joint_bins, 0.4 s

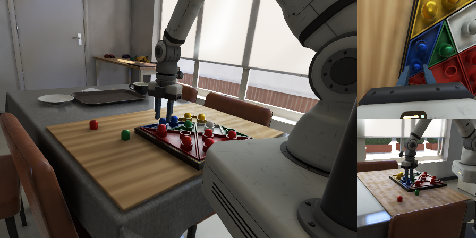R joints -21 40 109 0 31 67, 538 183 69, 0 0 -100, -71 -70 0, 34. Torso joints 484. Camera -200 398 321, 89 -33 -32, -32 -94 9

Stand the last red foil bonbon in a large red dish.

117 128 112 128 144 139 89 128
